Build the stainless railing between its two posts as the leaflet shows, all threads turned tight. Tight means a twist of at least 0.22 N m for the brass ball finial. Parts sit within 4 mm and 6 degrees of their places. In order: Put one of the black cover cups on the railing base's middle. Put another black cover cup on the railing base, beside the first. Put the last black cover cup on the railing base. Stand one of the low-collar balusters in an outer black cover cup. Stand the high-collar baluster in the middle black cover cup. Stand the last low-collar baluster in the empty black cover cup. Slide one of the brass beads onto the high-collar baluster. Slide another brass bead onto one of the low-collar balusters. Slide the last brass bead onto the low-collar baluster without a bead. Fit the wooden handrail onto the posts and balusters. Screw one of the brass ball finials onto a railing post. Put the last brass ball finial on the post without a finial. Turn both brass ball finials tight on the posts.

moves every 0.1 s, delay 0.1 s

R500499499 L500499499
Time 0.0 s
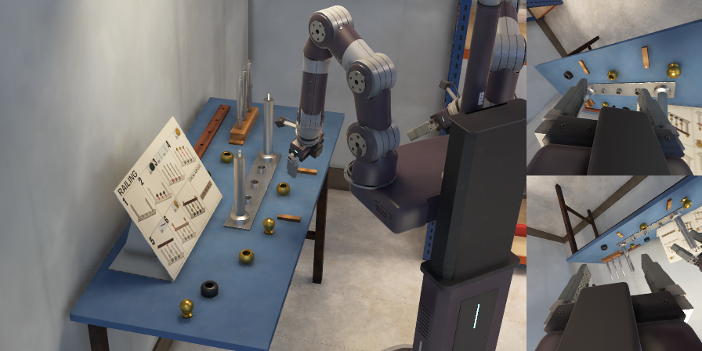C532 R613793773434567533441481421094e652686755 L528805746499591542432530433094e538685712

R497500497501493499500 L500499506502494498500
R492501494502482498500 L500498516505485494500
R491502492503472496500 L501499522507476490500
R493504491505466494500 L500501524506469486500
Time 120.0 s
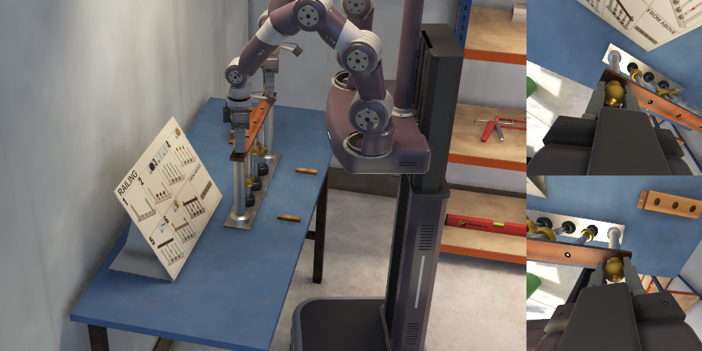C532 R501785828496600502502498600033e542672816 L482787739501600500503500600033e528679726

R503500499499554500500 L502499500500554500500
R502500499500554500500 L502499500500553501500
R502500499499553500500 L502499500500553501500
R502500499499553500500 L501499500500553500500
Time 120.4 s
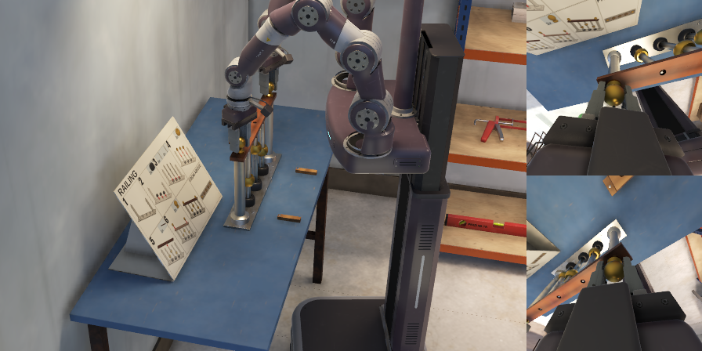C532 R501786828496600502573501569033e542672816 L482787739501600500573500568033e528679725

R502500499499554500500 L501499499499554500500
R502500499500554500500 L501499499500554500500
R502500499500554500500 L501499499500554500500
R502500499500554500500 L501499499500553500500
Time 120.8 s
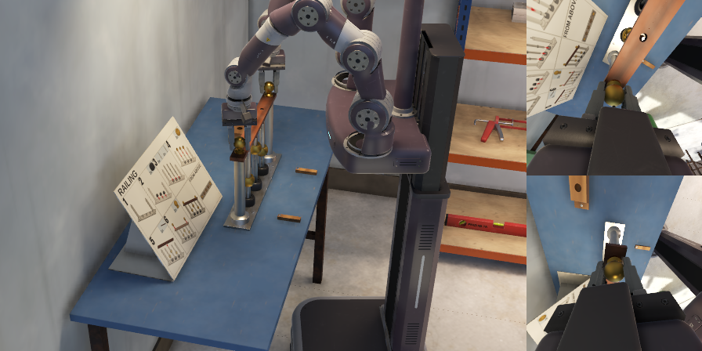C532 R501786828496600502600504497033e542672816 L482787739501600500600499497033e527679725

R502500499500554500500 L501499499500553500500
R502500499499553500500 L501499499500554501500
R501500499499550500500 L501499499500550501500
R501500499500532500500 L501499499500532500500
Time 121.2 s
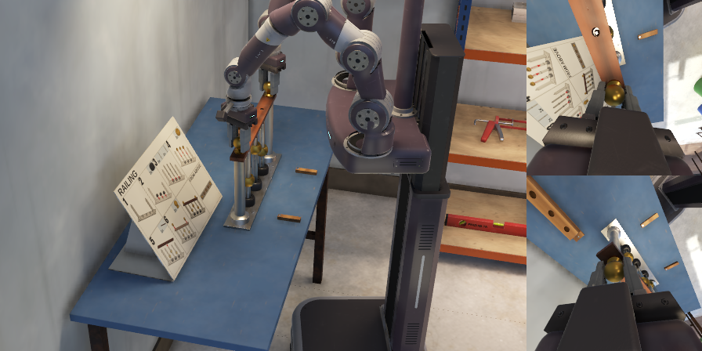C532 R501786828496600501568503427033e542672816 L482787739501600500568499427033e527679725

hold
hold
hold
R501499500500490500513 L502499499500490500513
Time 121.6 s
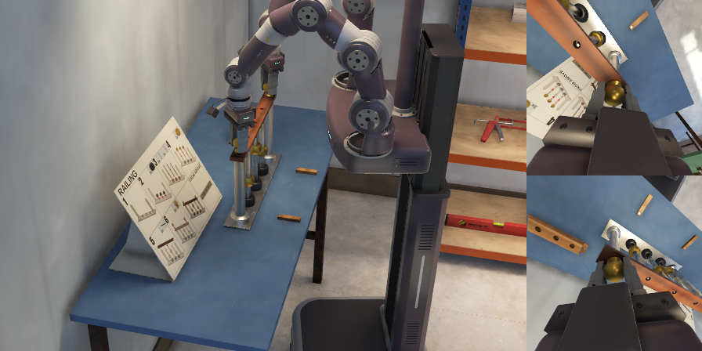C532 R501786828496600501545503411033e542672816 L482787739501600499545499411033e527679725

R501499499500478500500 L502499499500479500500
R501499499500464500500 L502499499500464500500
R501499499500453500500 L502499499500453500500
R501499500500448500500 L502499500500448500500
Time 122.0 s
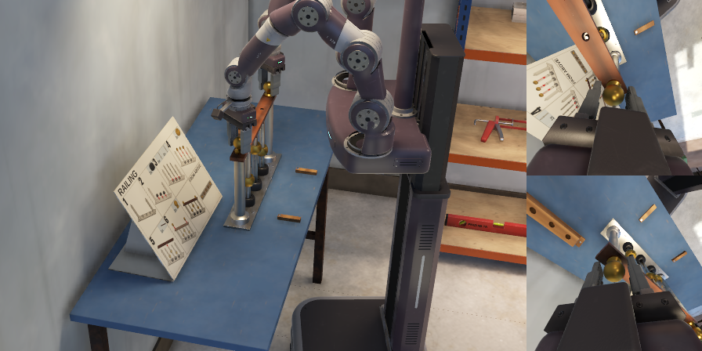C532 R501786828497600501569503428046e542672816 L482787739501600499569499428046e527679725

R501500500500447500500 L502499500500447500500
R502500500500447500500 L502499500500446500500
R502499499500446501500 L501500500500446500500
R501499499500446501500 L501500500500447500500
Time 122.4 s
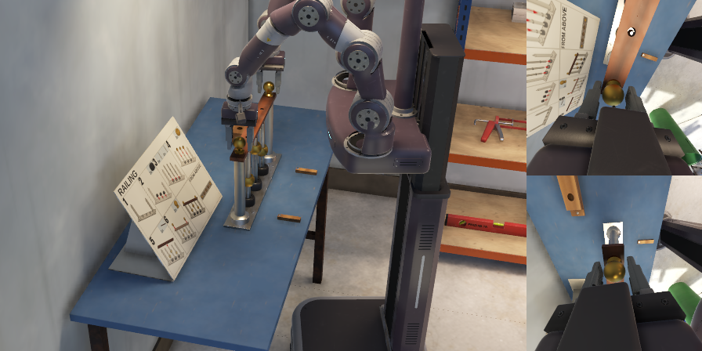C532 R501786828497600501600503497046e541672816 L483787739501600499600499497046e528679725

R501499499500446500500 L502499500500447500500
R501499500500447500500 L502499500500446500500
R502499500500447500500 L501499500500446500500
R502499500500447501500 L501499500500447500500
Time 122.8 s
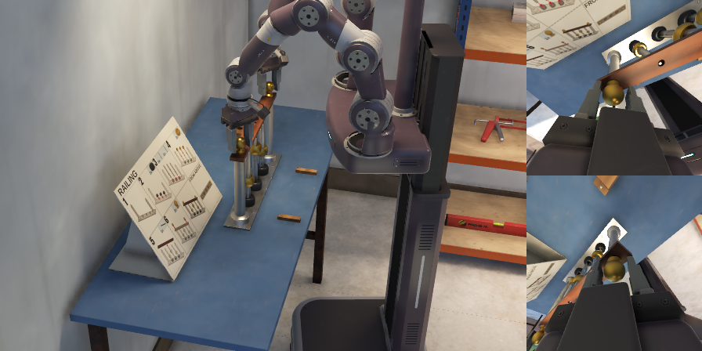C532 R501786828497600501572502569046e541672816 L483787739501600499572500569046e528679726

R501499499500446501500 L501499501500447500500
R501499499501446500500 L501499501500447500500
R501499500501446500500 L501499500500446500500
R501499500500447500500 L501500500500446500500
